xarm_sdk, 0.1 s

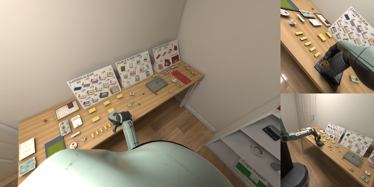R 286 420 59, 1 2 -100, 8 100 2, 28, tips 20 32 149, 31 79 150, 8 80 150, -13 48 79. Base. Head 33 52. Camera 93 41 928, 52 34 -79, 54 -84 0
arm.set_servo_cartesian([286.4, 420.0, 58.8, 179.0, 0.3, 175.3])
arm.set_gripper_position(207)
arm.move_thumb(19.7, 32.5, 148.6)
arm.move_index(30.9, 79.4, 149.7)
arm.move_middle(7.8, 79.6, 150.1)
arm.move_ring(-13.3, 48.1, 79.3)
base.move(0.0, 0.0, 0.0)
head.move(33.0, 51.9)

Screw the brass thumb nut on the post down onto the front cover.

arm.set_servo_cartesian([287.2, 420.6, 58.7, 179.0, 0.3, 190.8])
arm.set_gripper_position(205)
arm.move_thumb(19.8, 32.3, 148.6)
arm.move_index(30.9, 79.5, 149.7)
arm.move_middle(7.8, 79.5, 150.1)
base.move(0.1, 0.0, 0.0)
